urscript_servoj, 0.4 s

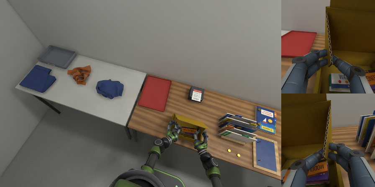R joints -11 -8 69 118 -34 -29, 556 -95 126, 97 1 -24, 1 -100 -1, 0, tips 0 -8 144, 12 8 145, -12 5 145. L joints -10 -8 69 116 -35 -27, 555 106 126, 97 0 -24, 0 -100 0, 0, tips 0 8 144, 12 -8 145, -12 -6 145. Torso joints 795. Base. Camera 142 231 1228, 46 17 -87, 33 -94 -1
servoj([-0.2007, -0.1393, 1.1979, 2.0589, -0.5877, -0.5067]) # right
rq_move(255) # right
set_thumb([0.000, -0.008, 0.144]) # right
set_index([0.012, 0.008, 0.145]) # right
set_middle([-0.012, 0.005, 0.145]) # right
servoj([-0.1661, -0.1471, 1.2084, 2.0171, -0.6035, -0.4793]) # left
rq_move(255) # left
set_thumb([0.000, 0.008, 0.144]) # left
set_index([0.012, -0.008, 0.145]) # left
set_middle([-0.012, -0.006, 0.145]) # left
set_torso([0.795])
set_base([0.000, 0.000, 0.0000])

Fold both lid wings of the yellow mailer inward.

servoj([-0.1374, -0.0626, 0.9395, 2.2506, -0.8056, -0.8934]) # right
set_thumb([0.000, 0.007, 0.136]) # right
set_index([0.012, -0.010, 0.137]) # right
set_middle([-0.012, -0.001, 0.143]) # right
servoj([-0.0945, -0.0676, 0.9445, 2.2079, -0.8303, -0.8673]) # left
set_thumb([0.000, -0.008, 0.135]) # left
set_index([0.012, 0.010, 0.137]) # left
set_middle([-0.012, 0.001, 0.142]) # left
set_base([0.000, 0.000, -0.0001])
